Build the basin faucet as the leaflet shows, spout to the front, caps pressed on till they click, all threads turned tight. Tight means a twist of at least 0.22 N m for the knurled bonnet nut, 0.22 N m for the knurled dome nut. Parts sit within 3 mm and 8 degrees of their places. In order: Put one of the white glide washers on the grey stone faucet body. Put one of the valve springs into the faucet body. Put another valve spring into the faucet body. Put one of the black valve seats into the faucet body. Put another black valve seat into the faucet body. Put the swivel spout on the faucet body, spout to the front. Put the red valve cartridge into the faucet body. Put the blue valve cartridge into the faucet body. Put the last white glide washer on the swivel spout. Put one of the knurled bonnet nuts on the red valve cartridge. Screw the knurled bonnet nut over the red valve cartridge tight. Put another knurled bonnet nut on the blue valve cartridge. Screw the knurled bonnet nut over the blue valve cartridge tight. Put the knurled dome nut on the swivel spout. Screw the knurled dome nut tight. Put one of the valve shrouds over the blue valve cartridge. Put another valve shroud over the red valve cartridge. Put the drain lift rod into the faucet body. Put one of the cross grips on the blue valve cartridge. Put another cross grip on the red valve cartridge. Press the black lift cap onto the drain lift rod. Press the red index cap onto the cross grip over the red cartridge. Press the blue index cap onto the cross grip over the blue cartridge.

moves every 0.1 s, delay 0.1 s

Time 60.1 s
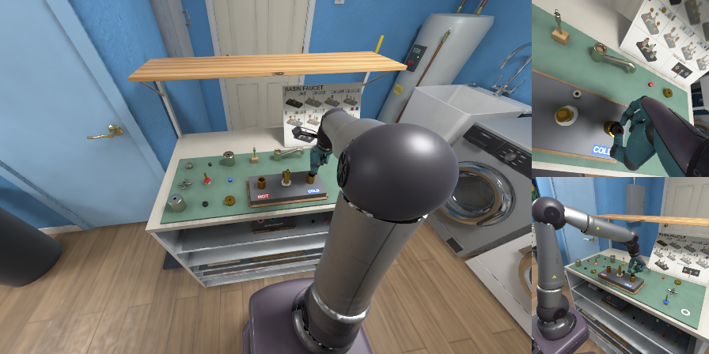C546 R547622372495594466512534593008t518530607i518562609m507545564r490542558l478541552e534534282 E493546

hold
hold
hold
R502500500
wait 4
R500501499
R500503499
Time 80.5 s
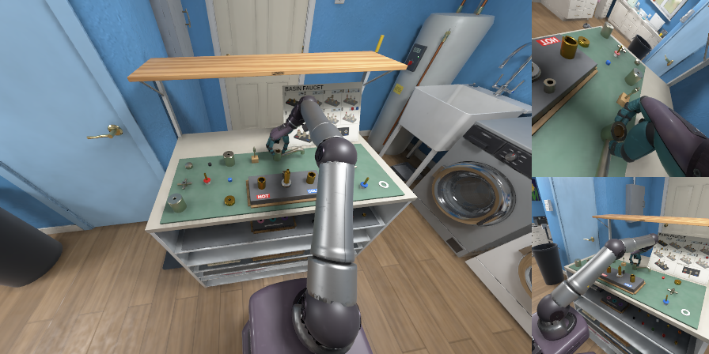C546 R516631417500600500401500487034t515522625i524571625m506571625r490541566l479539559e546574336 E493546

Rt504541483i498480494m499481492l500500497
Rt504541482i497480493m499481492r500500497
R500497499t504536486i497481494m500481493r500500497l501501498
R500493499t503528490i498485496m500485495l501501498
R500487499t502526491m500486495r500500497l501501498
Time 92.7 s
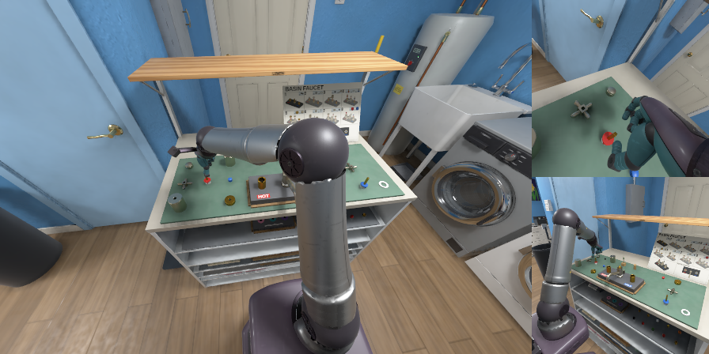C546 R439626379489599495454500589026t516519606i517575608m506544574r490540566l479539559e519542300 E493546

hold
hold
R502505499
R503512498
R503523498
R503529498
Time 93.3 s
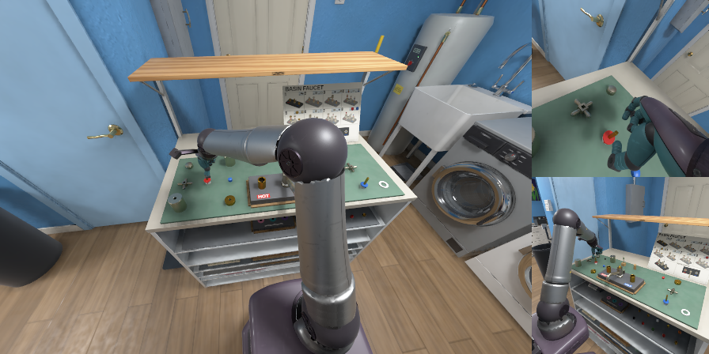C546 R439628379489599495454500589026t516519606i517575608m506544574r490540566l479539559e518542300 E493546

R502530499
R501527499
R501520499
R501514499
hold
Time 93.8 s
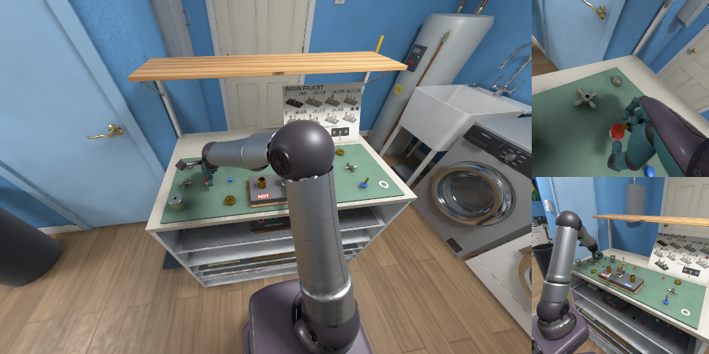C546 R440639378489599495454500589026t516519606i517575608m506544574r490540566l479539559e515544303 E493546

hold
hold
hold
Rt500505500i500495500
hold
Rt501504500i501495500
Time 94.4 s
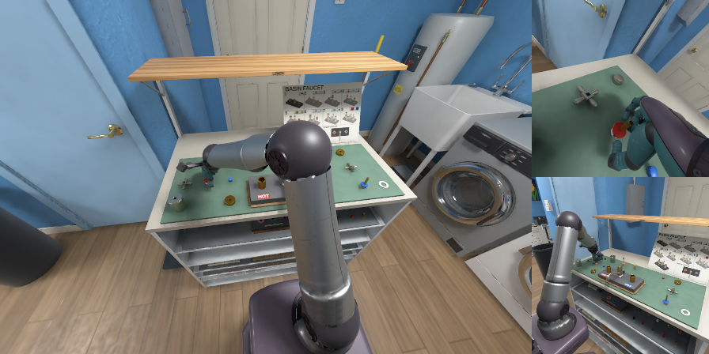C546 R440641378489599495454500589022t516521606i516573608m506544574r490540566l479539559e515545304 E493546

Ri501495500
Ri501495500
Rt500502500i500495500
Rt500503500i500495500
Rt500504500i500495500
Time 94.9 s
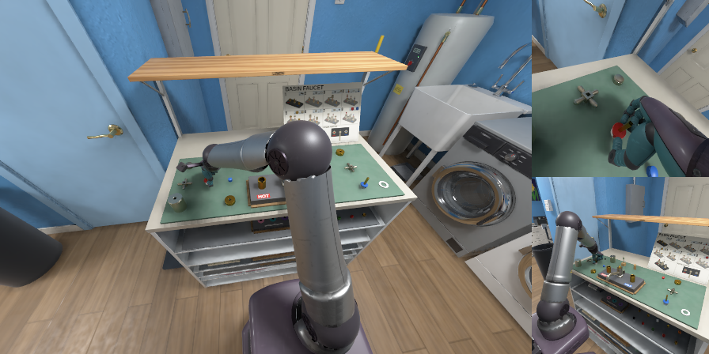C546 R440641378489599495454500589015t517525607i518565608m506543574r490540566l479539559e515545304 E493546

Rt500500499i500499500
Rt500502499i501497498m500500499r500500498l500500499
Rt500503498i501496497m500500497r500500497l501500497
R501496499t501504499i501495498
R501492499t500504499m500500497r500500497l501501497
R503484499m500500497r500500497
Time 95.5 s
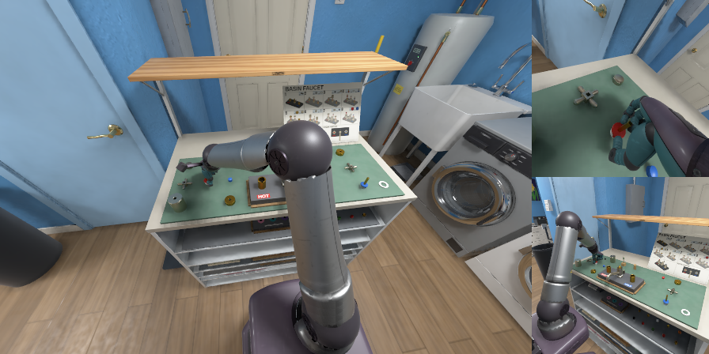C546 R440640378489599495454500589013t518526607i518565608m506543571r490540563l479539557e515545304 E493546

R506478499m500500497l500500498
R516470497m500500497r500500497l500500498
R527464495
R540462491m500500497l500501498
R551463489t500503498r499501498
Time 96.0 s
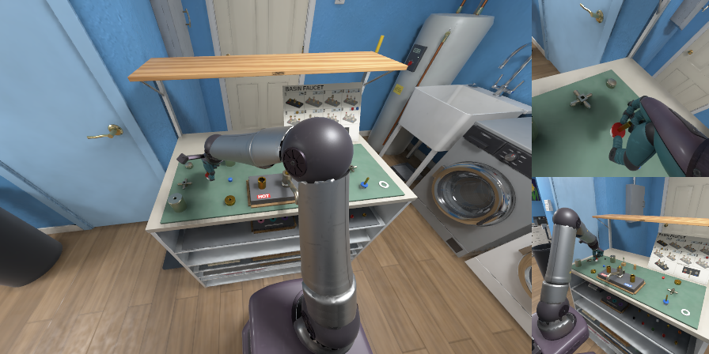C546 R445630377489599495454499589012t517526607i518565608m506544567r491540559l479540554e520541300 E493546

R558468487
R562473487
R565480486m500501499r500502499
R566485486
R567491486
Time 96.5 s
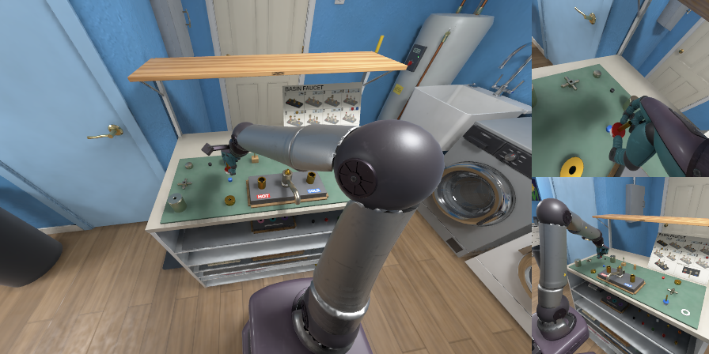C546 R469618372489599495454499589013t517527607i518565608m506544565r490542557l479541552e534534285 E493546

R566496486
R560501487t500502498i501495498
R552505488m500500501r500500501
R538508492t500501498i501496498r500499501l500500501
R526510494i500496498m500500502r500499502
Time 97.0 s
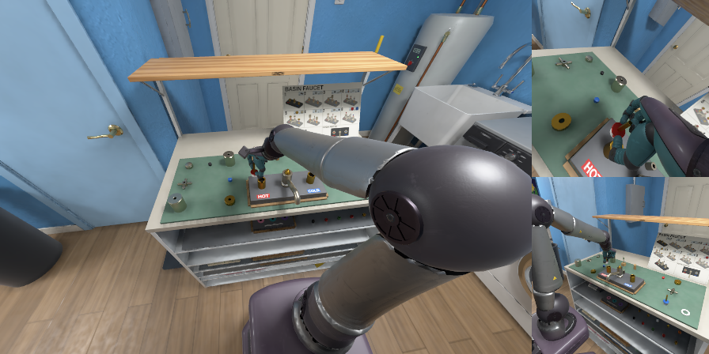C546 R493618367489599495454499589013t517527607i518565609m506544565r490542558l479541552e537532270 E493546

R514508497m500500502l500500502
R507504498
hold
hold
hold
R501501499502500500500
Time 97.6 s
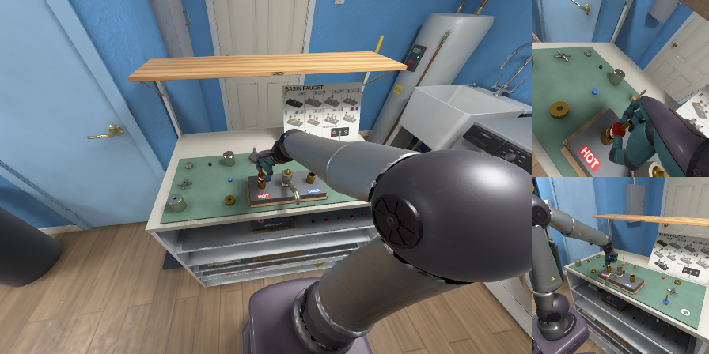C546 R498620366489599495454500589013t518526606i517565608m506544567r490542560l478541554e537532268 E493546

R501503498505501500500m500499501r500500501l501499500
R501505498
R501505499
R501505499
R501505500
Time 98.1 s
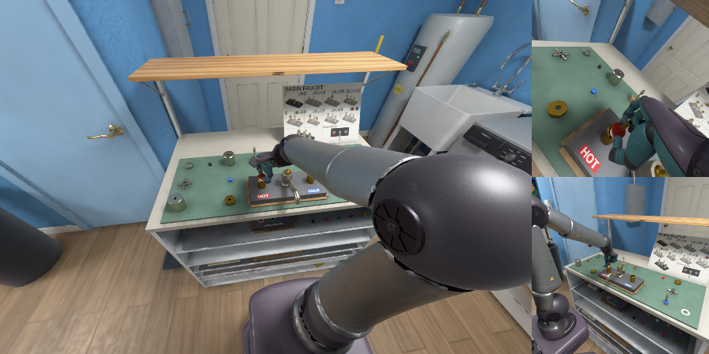C546 R498622366489599499454496589013t518526606i517565608m506543568r490542560l479540555e537532267 E493546

hold
hold
R501500499
hold
hold
R501502499
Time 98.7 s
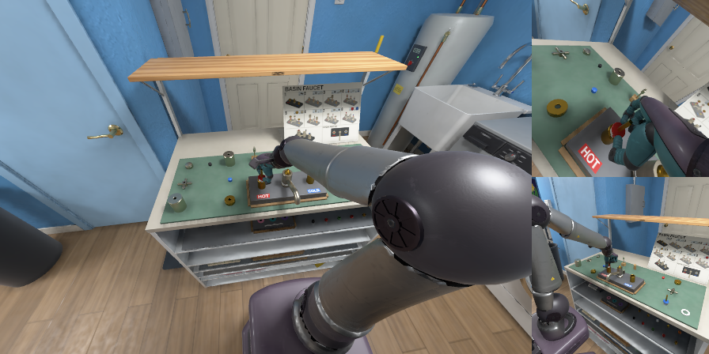C546 R498623366489599499454496589013t518526606i517565608m506543568r490542560l479540555e537532268 E493546

R501504499
R501505499
R500505499t499501500
R500504499
R500503499
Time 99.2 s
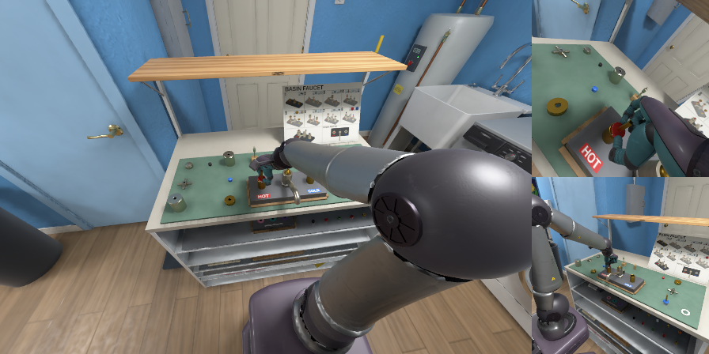C546 R498625366489599499454496589013t517526607i517565608m506543568r490542560l479540555e537532269 E493546

R501502499
R501502499
hold
hold
hold
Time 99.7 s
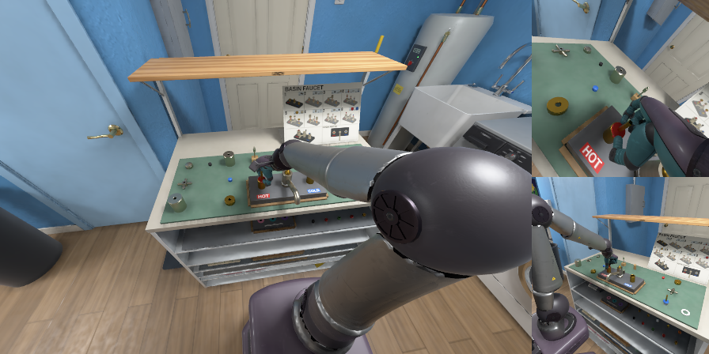C546 R498626366489599499454496589013t517526607i517565608m506543568r490542560l479540555e538532269 E493546

Ri501498499
Rt500500501i500499500
Rt500498500i500502500
Rt499495501i499504500
Rt499491500i499512499m500500502r500500501l500500501
Rt499494500m500500504r500499503l500500502
Rt500497499i499506499m500500505r500498503
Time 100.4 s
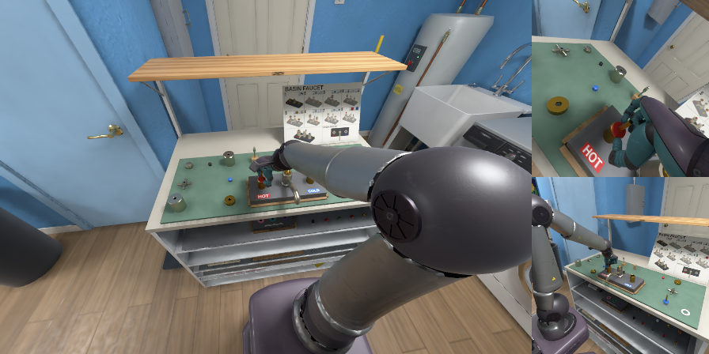C546 R498626366489599499454496589020t516521607i517570608m506543568r490541561l479540555e538532270 E493546

Ri500501500r500499503l500500502
Ri500499500m500500502r500500502l500500502
R501499500m500500501r500500502
Rm500500501l500500501
Rr500500501l500500501
R502495499
R503489499
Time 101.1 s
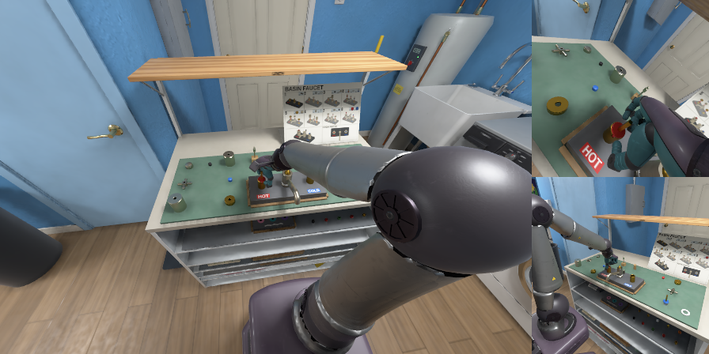C546 R498626366489599499454496589026t516518606i516576607m506543574r490540566l478540559e538532270 E493546

R509481500500502500500l501499501
R519473500500504500500
R533469501500508500500
R548470501500511500500
R559476502499513500500
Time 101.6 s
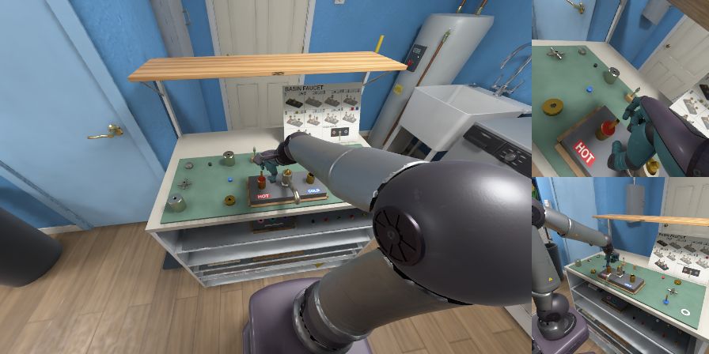C546 R503619367489599499458496591026t516518606i516576607m506543574r490540566l479539560e536532264 E493546

R567485503499515500500
R570493503499516500500
R571499503499516500500
R571503503499516500500
R570505503499516500500
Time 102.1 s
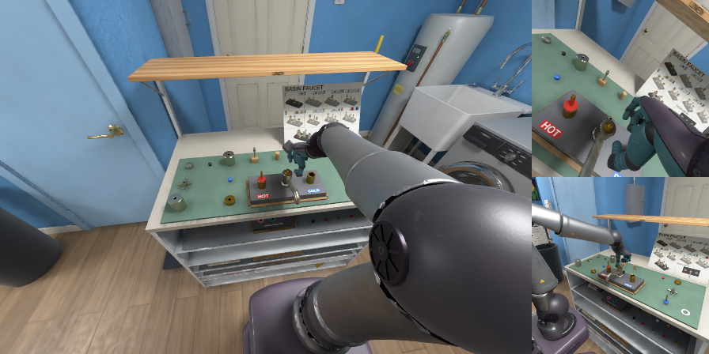C546 R529612368489599501478497597026t516518606i516576607m506543574r490540566l479539560e533532259 E493546

R570506503499516500500
R570507502499516500500
R571508502499516500500
R571509503499517500500
R570509503499517500500
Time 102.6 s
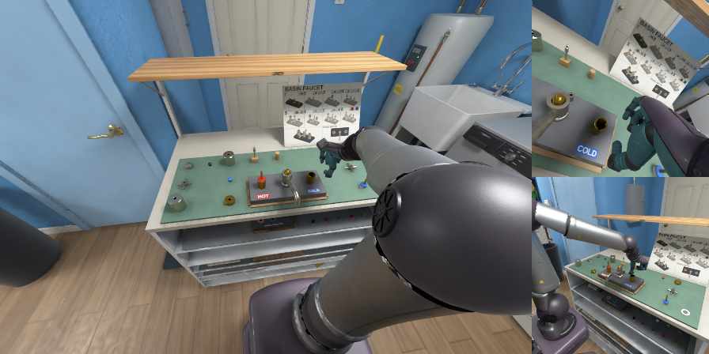C546 R558615369488599502500498600026t516518606i516576607m506543574r490540566l479539560e536532265 E493546

R570510503499517500500e523502520
R569511502500516500500
R569512502500516500500
R565513502500515500500
R558514502499513500500
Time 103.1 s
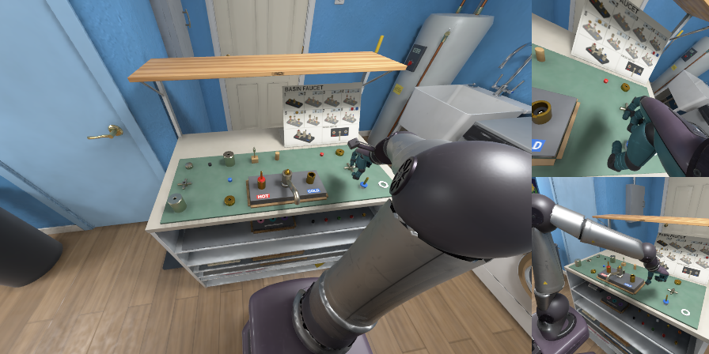C546 R586619371488599504524499597026t516518606i516576607m506543574r490540566l479539560e546533273 E493546

R546514502500511500500
R532514500500508500500
R518511500
hold
hold
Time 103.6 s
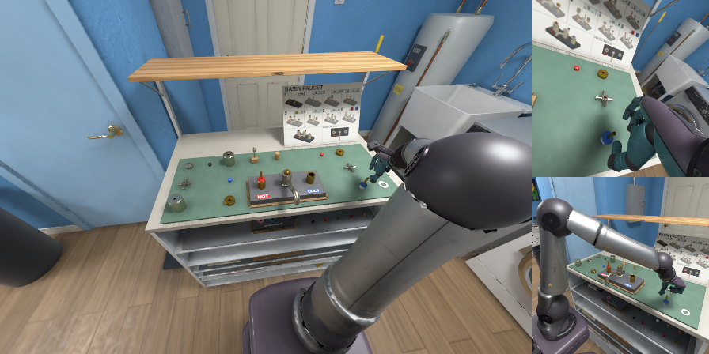C546 R604625371488599505537500593026t516518606i516576607m506543574r490540566l479539560e554535280 E493546

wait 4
R499500499
hold
hold
R499499499
hold
hold
R498506499
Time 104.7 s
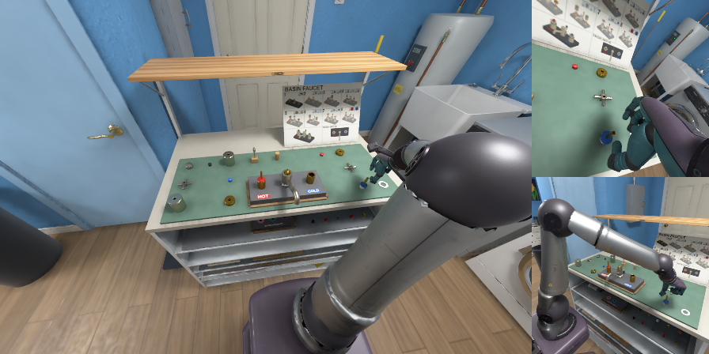C546 R605626371489599505538500593026t516518606i516576607m506543574r490540566l479539560e554536281 E493546

R496513498
R496523498
R497528499
R498530499
R500528499
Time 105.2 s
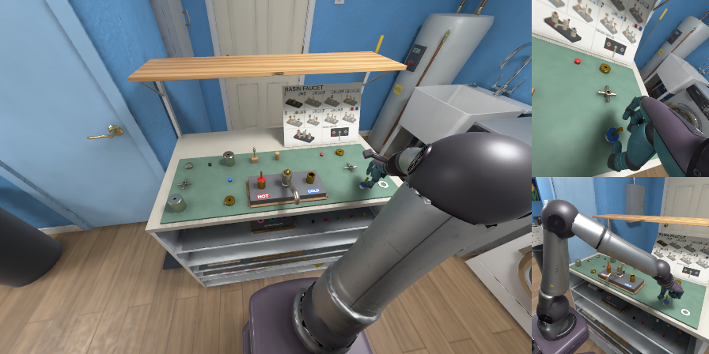C546 R604633371488599505538500593026t516518606i516576607m506543574r490540566l479539560e556536282 E493546

R500521499
R500515499
hold
hold
hold
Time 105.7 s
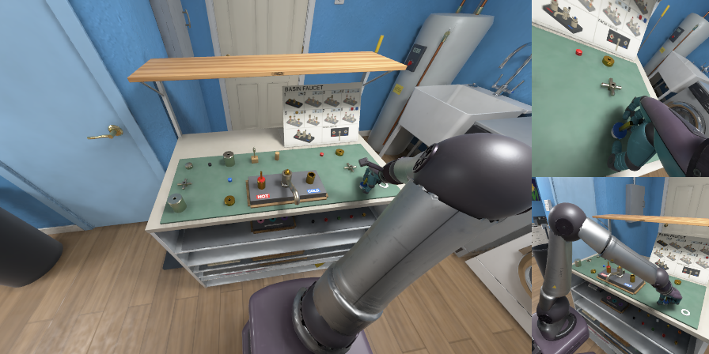C546 R604641371489599505538500593026t516518606i516576607m506543574r490540566l479539560e560538284 E493546

hold
Rt500505500i500495500
hold
Ri501495500
Ri500495500
Ri500495500
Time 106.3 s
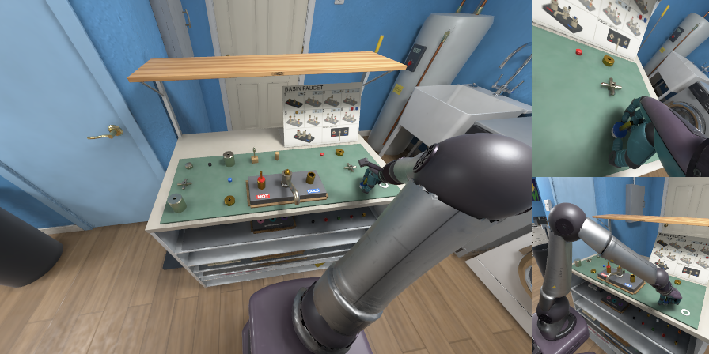C546 R604641371489599505538500593018t516523606i517570607m506543574r490540566l479539560e560538284 E493546

Rt501502500i501495500
Rt501503500i501495500
Rt501504500i501495500
Rt500501500i499500500
Rt500502499i500498499m500500499r500500499l500500499
Rt500503498i500497498m500500497r500500497l500500497
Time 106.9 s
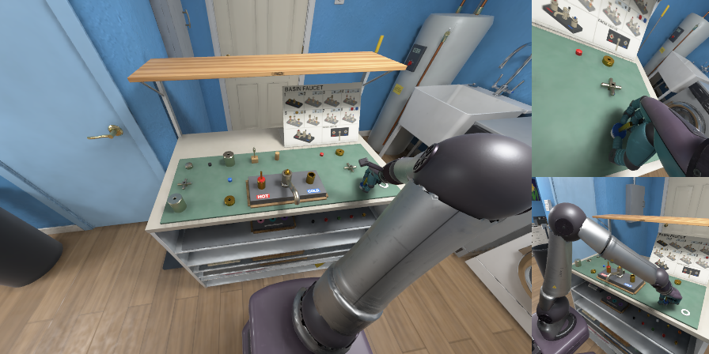C546 R604641371489599505538500593014t517525607i517565608m506543574r490540566l479539560e560538284 E493546

R500497499i501496498l501500497
R499492499t500504498i501495498m500500497r500500497
R498485499t500503499m500500497r500500497l501501497
R495479500m500500497
R487472500m500500497r500500497l500500498
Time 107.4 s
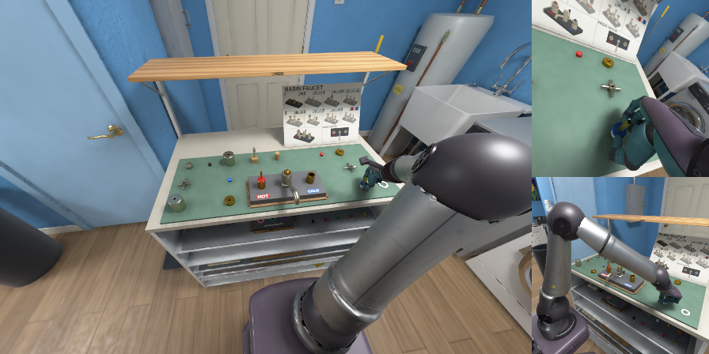C546 R603638371488599505538500593013t518526607i518565608m506543569r490540561l479540555e559538284 E493546

R477466500m500500497l500500498
R464463500
R453464500m500501498r499501499l500501499
R444468500
R440473500
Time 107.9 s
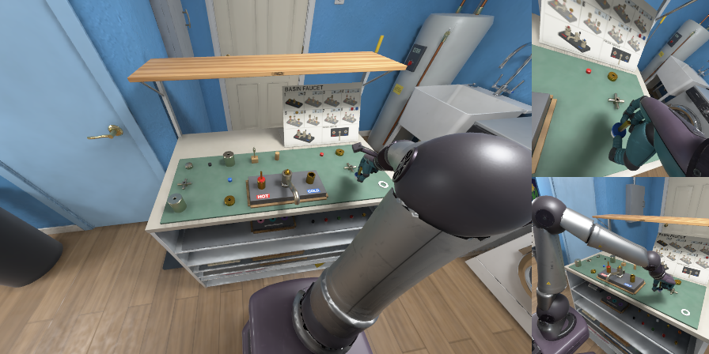C546 R591625372489599505538500593013t518526607i518565608m506544565r490540559l479540553e548534278 E493546

R437479500t499503498m500500499r500501499l500501499
R436485500
R435490500
R436495501
R442500501
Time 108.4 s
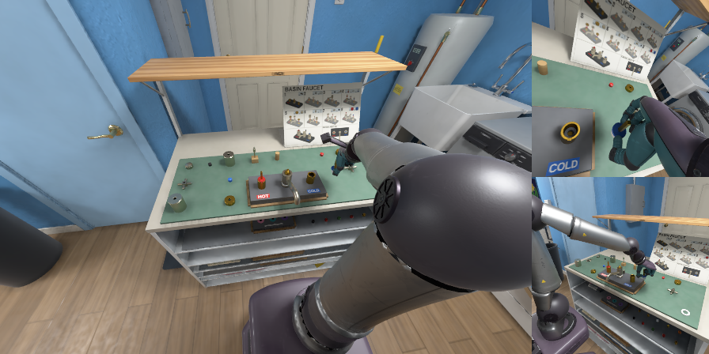C546 R565618372489599505538500593013t517527607i518565608m506544564r490541558l478541552e537532267 E493546

R450505500
R464508500
R476509500
R488507500
hold
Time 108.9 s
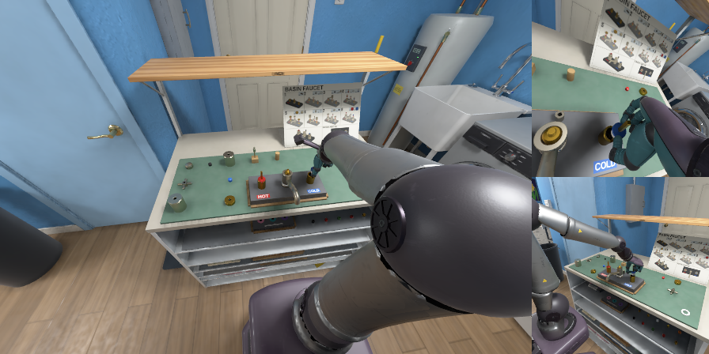C546 R548620373489599505538500593013t517527607i518565608m506544564r490541558l478541552e536532264 E493546

hold
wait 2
R501499499500501500500
hold
R501501499501502502500
R501503499501502503500
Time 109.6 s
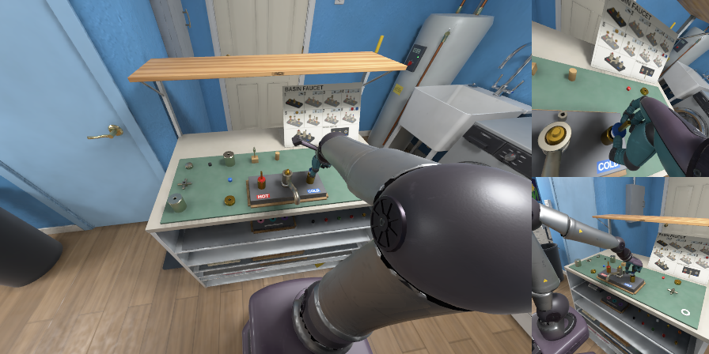C546 R547621373489599505538500592013t517527607i518565608m506544564r490541558l478541552e536532264 E493546

R501505499501502503500
R501506499
R500506499
R500505499
R500503499
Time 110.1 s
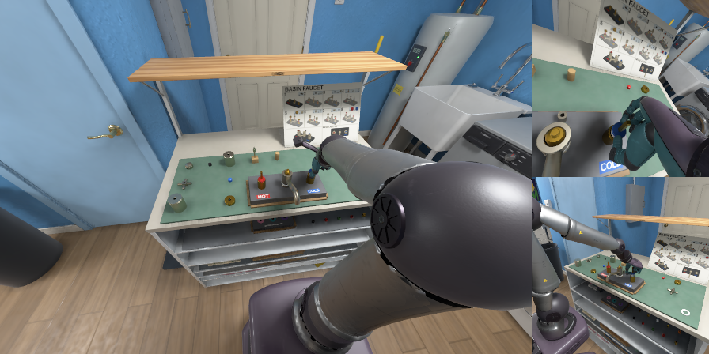C546 R547623372486599506540500591013t517527607i518565608m506544564r490541558l478541552e536532265 E493546

hold
R501500500
hold
hold
hold
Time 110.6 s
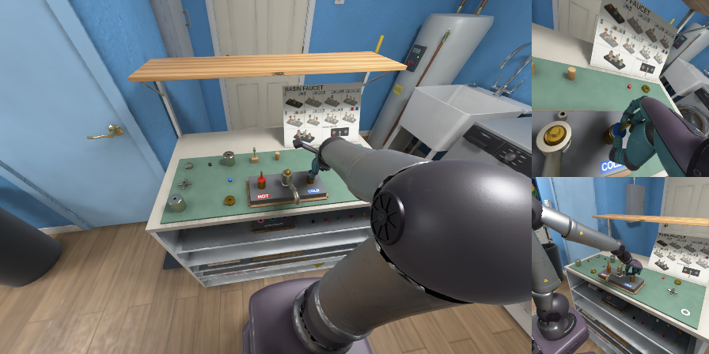C546 R547624372486599506540500591013t517527607i518565608m506544564r490541558l478541552e536532265 E493546

hold
hold
hold
R501500499
hold
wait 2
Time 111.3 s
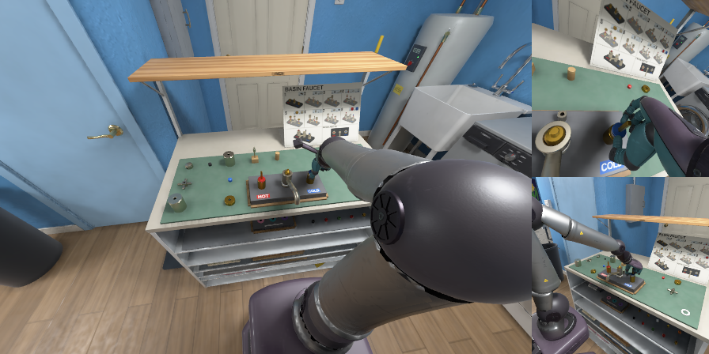C546 R547624373486599506540500591013t517527607i518565608m506544564r490541558l478541552e536532265 E493546

R501502499
R501504499
R501505499
R501505500
R501504499
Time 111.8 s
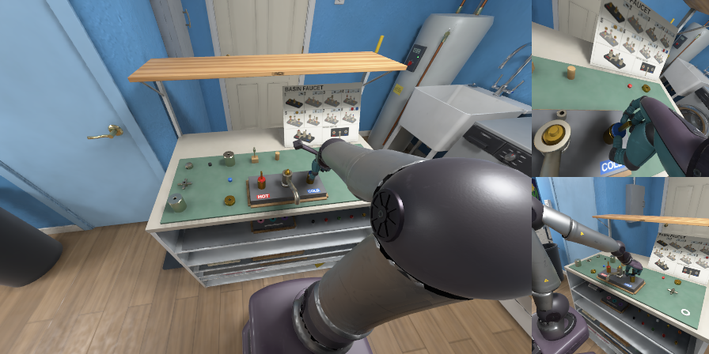C546 R548625373486599506540500591013t517527607i518565608m506544564r490541558l478541552e536532266 E493546

R501504499
hold
R501502499
hold
hold
Rt499502498i501496499r500501500
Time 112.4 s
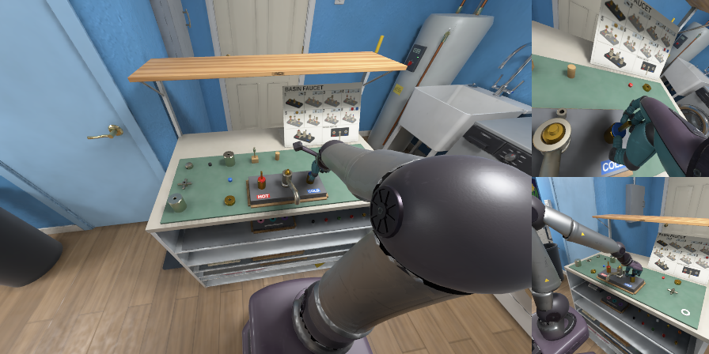C546 R548626372486599506540500591013t517527607i518565608m506544564r490541558l478541552e537532267 E493546

Rt499501500i500499500
Rt500499500i500501500r500499500
Rt499496500i499503500r500499500
R500500500t499494500i499506500
Rt498490501i498513500m500499504r500500503l500500502
Rt499493500i499510499m500500506r500499504l500500503
Rm500500506l500499504
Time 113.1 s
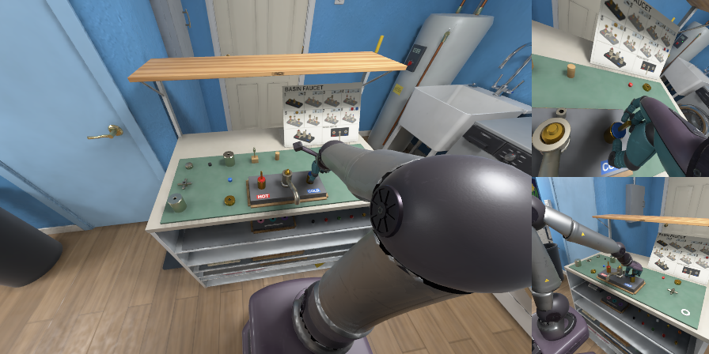C546 R548626373486599506540500591023t516520607i517572608m506544565r490541558l478541552e537532267 E493546

Ri500501500m500500506r500500502l500500503
Rr500500502l501498503
Rr500500502l501498503
Rm500500501r500500502
Rr500500502
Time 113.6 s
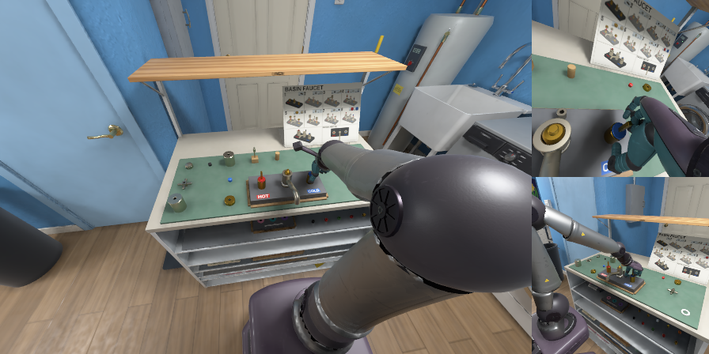C546 R547626373486599506540500591030t516516607i516578608m506543574r490540564l479539559e537532267 E493546

Rr500500502l500500501
R501499499
R504495499
R510491499
R522487500500500499500
R534486500499500498500
R548488501
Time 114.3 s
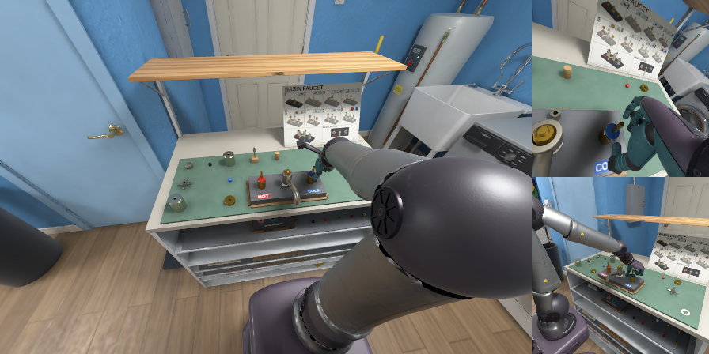C546 R551624373486599506540500592030t516516607i516578608m506543574r490540566l479539560e536532266 E493546

R558491501499500497500
R564494501499499497500
R567496501499499496500
R567500501498499496500
R567502501
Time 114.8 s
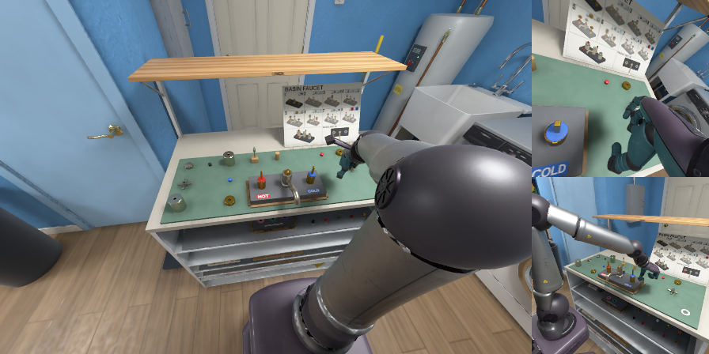C546 R576620373490599504540500592030t516516607i516578608m506543574r490540566l479539560e539532270 E493546

R567506500498499497500
R567508500499500496500
R566512500499500496500e534510521
R565515501499500496500
R564519501499499497500
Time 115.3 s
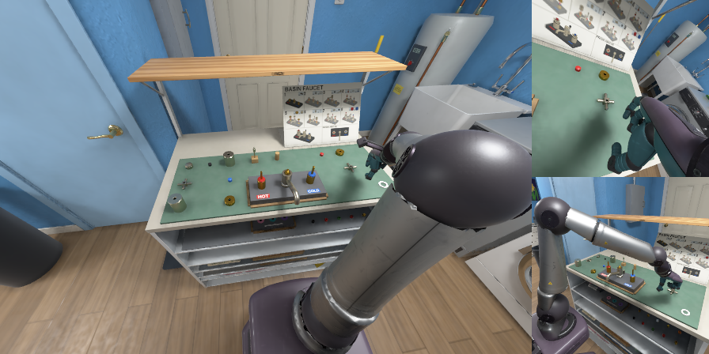C546 R603624374495600501539501592030t516516607i516578608m506543574r490540566l479539560e550535280 E493546

R561522501499499497500
R552525500500499497500
R541527500500500497500
R527525499
R515520499
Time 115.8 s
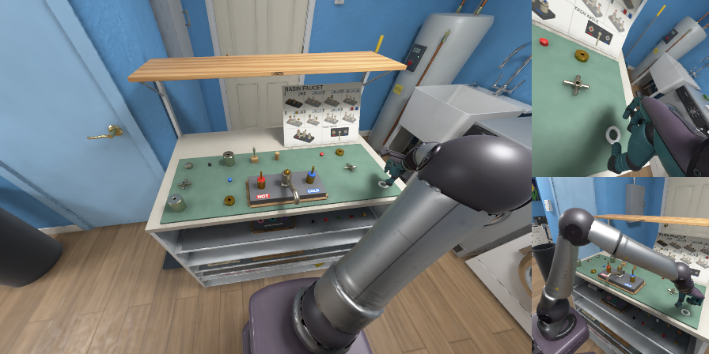C546 R625633374499600500538500592030t516516607i516578608m506543574r490540566l479539560e565541288 E493546

R507512499500500499500
R502505499
hold
R499500499
hold
hold
